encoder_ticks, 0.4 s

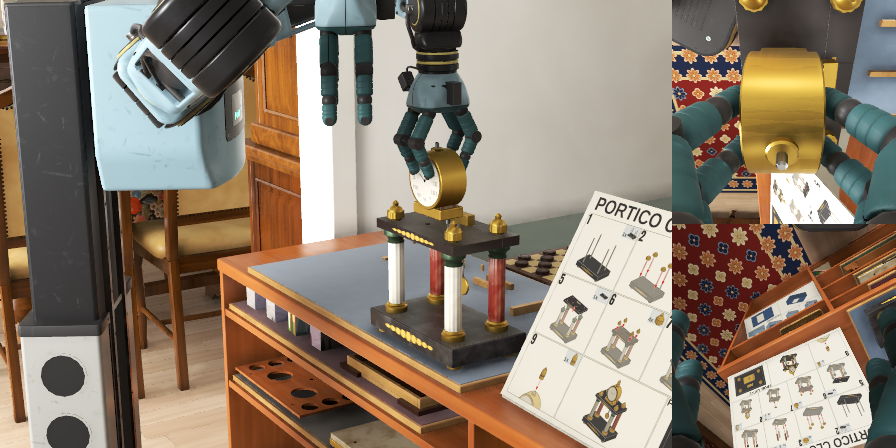R joints 129 73 -85 137 130 -109 -19, 269 -231 424, 0 0 -100, 0 100 0, 112, tips 19 -66 131, 19 66 131, -19 66 131, -19 -66 131. L joints 109 41 -102 118 -77 84 105, 394 111 284, 0 0 -100, 87 50 0, 37, tips 18 26 130, 19 -27 131, -19 -27 131, -19 26 131. Torso joints 753. Base. Camera 276 -1463 603, -2 97 -25, 100 1 -2
3512,2880,1077,3602,3523,810,1829,112,19,-66,131,19,66,131,-19,66,131,-19,-66,131,3293,2518,885,3393,1171,3003,3239,37,18,26,130,19,-27,131,-19,-27,131,-19,26,131,753,0,0,2048

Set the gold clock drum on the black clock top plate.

3513,2880,1077,3602,3523,810,1829,112,19,-66,131,19,66,131,-19,66,131,-19,-66,131,3288,2523,882,3399,1163,2994,3240,22,18,-5,115,19,19,103,-19,19,103,-19,-20,103,753,0,0,2048
